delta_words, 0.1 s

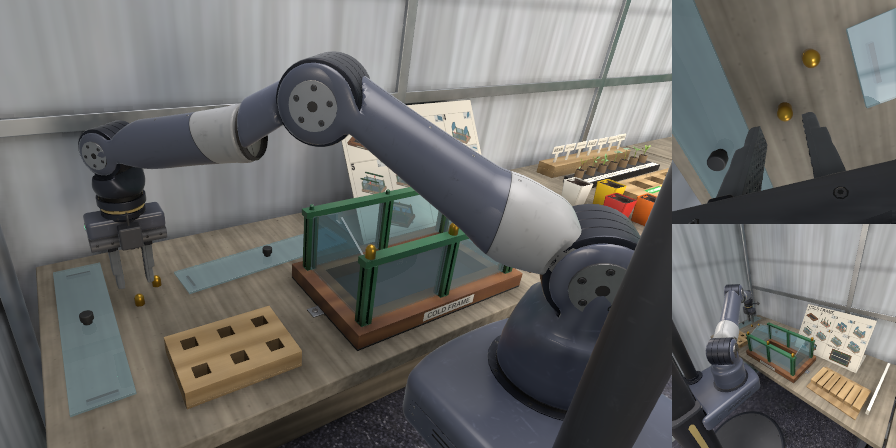R -311 448 635, 0 100 0, 85 0 52, 34. Base. Camera 504, 3 46 89, 100 -6 0

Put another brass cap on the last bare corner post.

R down 12 away 1 B500500500
